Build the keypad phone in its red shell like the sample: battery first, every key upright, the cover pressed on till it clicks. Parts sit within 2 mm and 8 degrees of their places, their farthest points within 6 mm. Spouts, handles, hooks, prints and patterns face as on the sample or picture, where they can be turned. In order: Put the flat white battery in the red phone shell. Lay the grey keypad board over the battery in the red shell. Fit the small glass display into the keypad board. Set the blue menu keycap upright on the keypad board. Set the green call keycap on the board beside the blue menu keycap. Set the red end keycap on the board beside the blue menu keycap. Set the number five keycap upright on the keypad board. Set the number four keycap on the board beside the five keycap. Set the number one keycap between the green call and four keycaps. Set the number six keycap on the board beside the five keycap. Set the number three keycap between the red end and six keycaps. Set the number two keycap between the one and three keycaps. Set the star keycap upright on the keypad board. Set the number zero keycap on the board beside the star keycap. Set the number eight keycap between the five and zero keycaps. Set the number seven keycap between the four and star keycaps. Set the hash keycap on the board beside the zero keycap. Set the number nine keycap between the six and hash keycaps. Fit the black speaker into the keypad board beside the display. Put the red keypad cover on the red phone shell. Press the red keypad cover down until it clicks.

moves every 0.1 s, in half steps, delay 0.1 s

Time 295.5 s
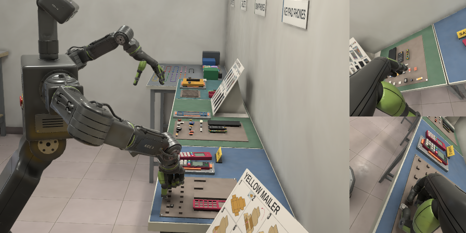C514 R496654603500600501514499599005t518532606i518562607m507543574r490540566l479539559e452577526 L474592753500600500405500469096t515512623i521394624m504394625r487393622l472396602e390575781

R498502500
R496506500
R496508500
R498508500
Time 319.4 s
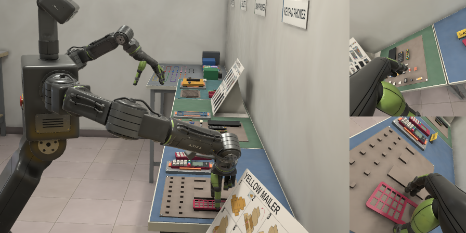C514 R535650588500600500504500600067t515506625i524588626m506588625r490540566l479539559e472578539 L474592753500600500405500469096t515512623i521394624m504394625r487393622l472396602e390575781

R498508500
hold
hold
Rt500504500i500496500m500495500
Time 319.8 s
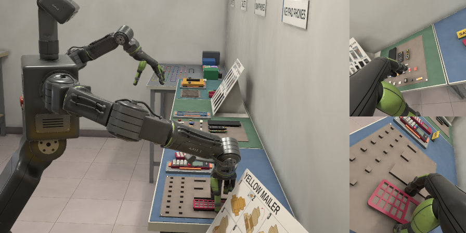C514 R535652587500600500504500600067t515506625i524588626m506588625r490540566l479539559e472579539 L474592753500600500405500469096t515512623i521394624m504394625r487393622l472396602e390575781

hold
Rm500495500
Rt500504500i500496500m500495500
Rt500504500i500496500m500495500
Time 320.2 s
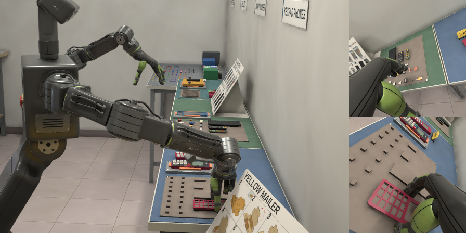C514 R535652587500600500504500600060t515509625i524584626m506583625r490540566l479539559e472579539 L474592753500600500405500469096t515512623i521394624m504394625r487393622l472396602e390575781

Rt500499500i500496500m500500499
Ri500501500m500499500
Rt500505500i500499500m500497500
Rt501511499i500497499m500495499r500500497l500500498
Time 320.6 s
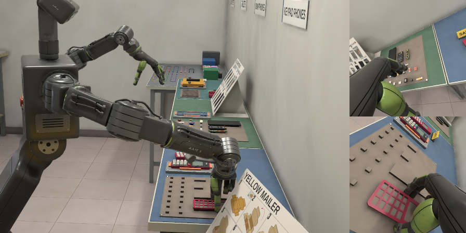C514 R535652587500600500504500600059t515508625i524582626m506582625r490540566l479539559e472579539 L474592753500600500405500469096t515512623i521394624m504394625r487393622l472396602e390575781

Rt500510499
Ri500495500m500494499l501500497
Rr500500497l501501497
Rt500509500
